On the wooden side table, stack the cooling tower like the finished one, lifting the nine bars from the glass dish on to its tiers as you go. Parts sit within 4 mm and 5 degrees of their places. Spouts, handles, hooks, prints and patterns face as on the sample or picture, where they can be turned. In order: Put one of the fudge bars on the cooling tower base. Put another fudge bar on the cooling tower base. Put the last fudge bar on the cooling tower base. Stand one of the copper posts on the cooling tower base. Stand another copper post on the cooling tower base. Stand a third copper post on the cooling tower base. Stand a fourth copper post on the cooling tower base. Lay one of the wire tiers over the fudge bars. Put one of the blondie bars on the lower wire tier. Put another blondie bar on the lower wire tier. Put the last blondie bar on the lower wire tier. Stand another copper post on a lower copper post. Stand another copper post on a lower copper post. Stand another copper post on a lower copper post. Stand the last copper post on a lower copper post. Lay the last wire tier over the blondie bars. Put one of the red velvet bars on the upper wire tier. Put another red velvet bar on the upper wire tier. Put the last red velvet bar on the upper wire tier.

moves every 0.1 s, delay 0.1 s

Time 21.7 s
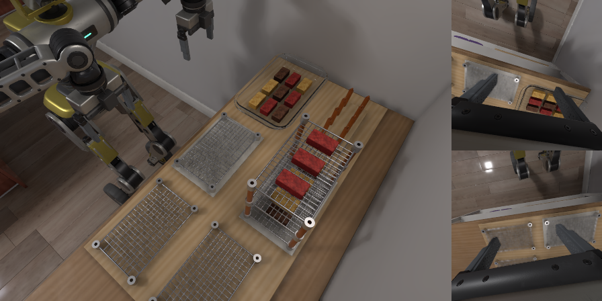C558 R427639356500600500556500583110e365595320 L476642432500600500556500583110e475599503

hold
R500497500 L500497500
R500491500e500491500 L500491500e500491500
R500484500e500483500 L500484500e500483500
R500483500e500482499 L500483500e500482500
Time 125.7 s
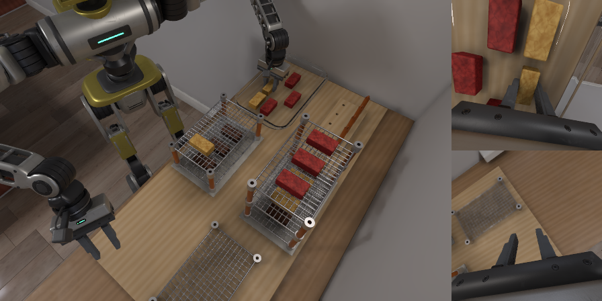C558 R429665284525587456413500451036e347602327 L540702448500600500422500562029e512620509

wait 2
L500488500
L500475499500499500500e493503506
L499463498500494500500
L497457496500488500500
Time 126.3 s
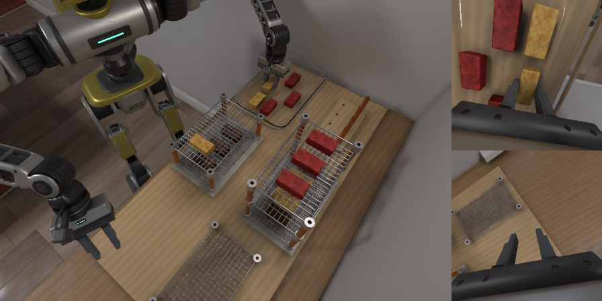C558 R429665285525587456413500451036e347602327 L540695448500600500421500561029e510621511

L495457492500484500496
L492461487500483500509
L488466481501483501500
L484471476500482501497
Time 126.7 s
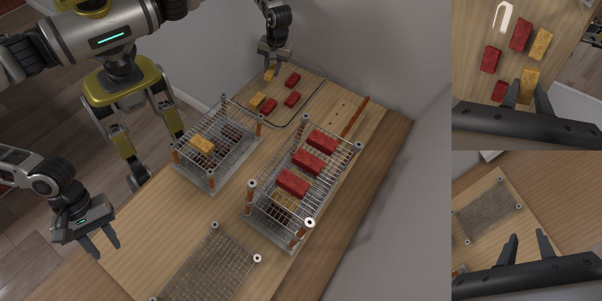C558 R429665285525587456413500451036e347602327 L538678444500600500410501543028e510621511

L480478471500482500509
L478485468500482500500
L478491466500482500500
L477494465500482500500
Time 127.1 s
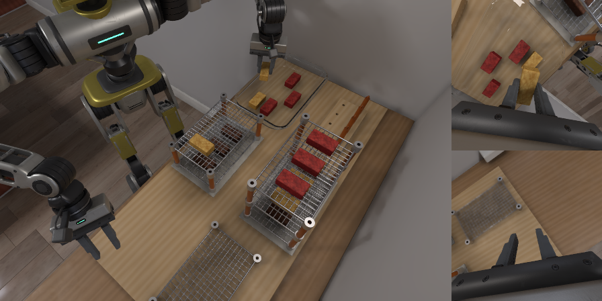C558 R429665284525587456413500451036e347602327 L528667430500600500401500513029e519619500

L476496465500482500500
L476496465500482500500
Re500500500 L477496465499482500500e515492463
L477496465499482500500e513491463
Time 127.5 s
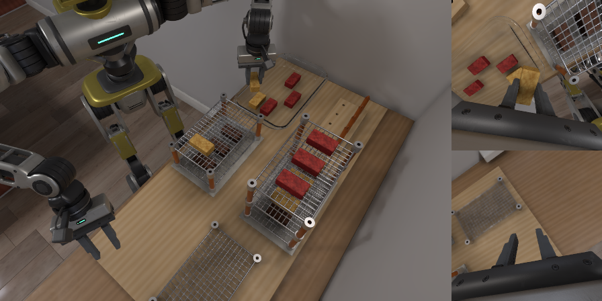C558 R429665285525587456413500451036e347602327 L517665415500600501401501486029e526617484

L477495465500482500500e511491458
L477496465500482501500
L477496464499482500500
L476496465499482500500
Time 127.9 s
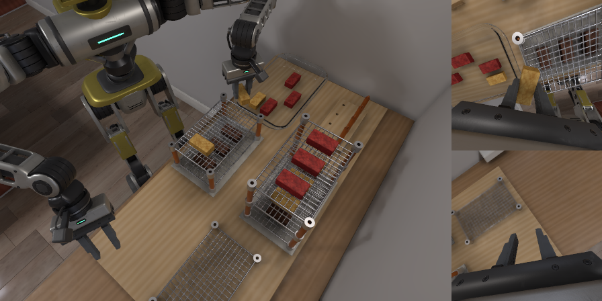C558 R429665284525587456413500451036e347602327 L507663399500600501408500460029e530614464

L477496465500482500500
L477497465500482500500
L477502466500482500500
L479509468499482500500e493498463
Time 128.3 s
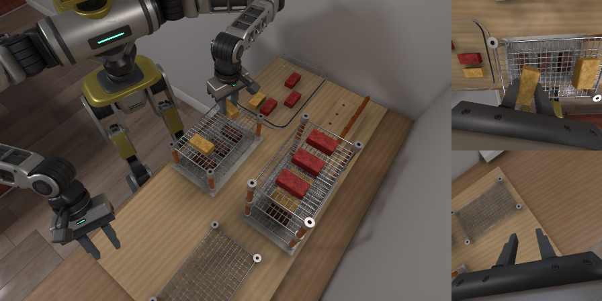C558 R429665284525587456413500451036e347602327 L496662383500600501423501436029e529612445

L485516478499485500500e494502474
L492519488500488500500e497506486
L497513495e499503495
Le500502499
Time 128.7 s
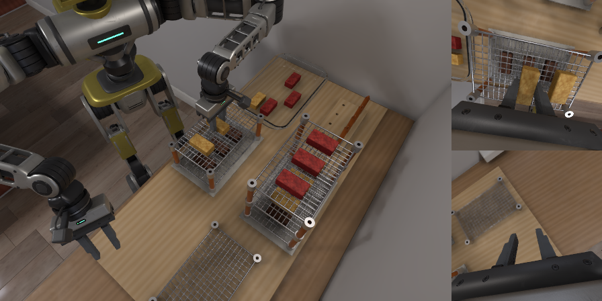C558 R429665284525587456413500451036e347602327 L490669375500600501438501422029e527613437

L500499500499500500500
hold
L501501501
L500503501
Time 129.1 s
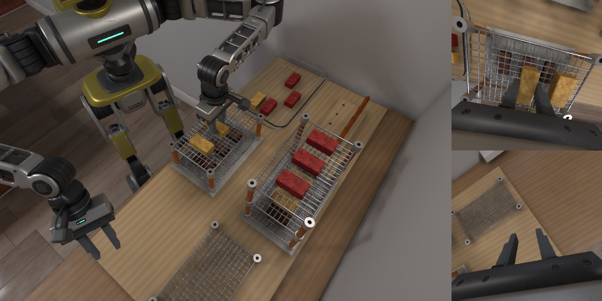C558 R429665285525587456413500451036e347602327 L490669375500600500438500421029e527613437

L500506501
L500507501500500501500
L500506501
L500503501
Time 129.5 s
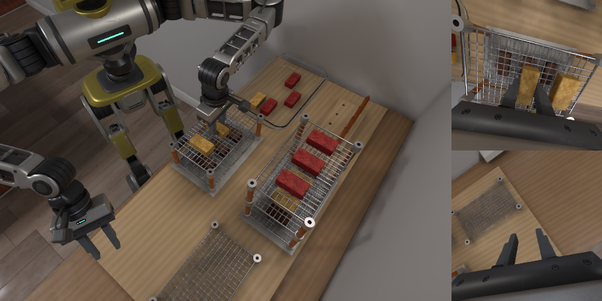C558 R429665284525587456413500451036e347602327 L490672375499600500438500421029e527615438

L500501500500500500519
hold
hold
hold
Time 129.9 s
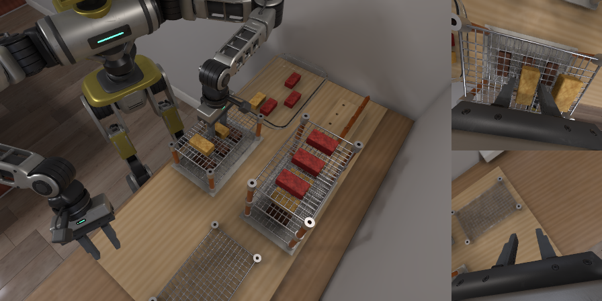C558 R429665284525587456413500451036e347602327 L490672375499600500438500421048e527615438

hold
hold
L500488500
L501476501500501500500
L504469506500506500500
